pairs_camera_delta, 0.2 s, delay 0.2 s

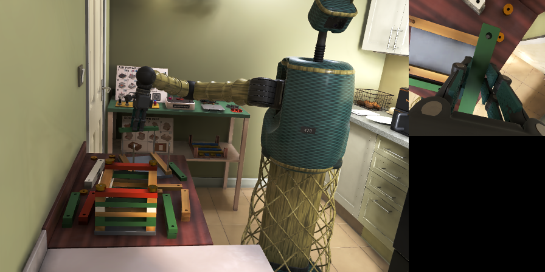R -307 -46 1651, -21 96 19, -41 -26 87, 27. Base. Camera 626, 9 -95 -29

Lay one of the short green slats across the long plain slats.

position x=-2 y=+42 z=+12 rotation rx=+1.3 ry=-0.5 rz=+2.0 grip=-27 | base forward=+0 left=+0 turn_left=+0.0
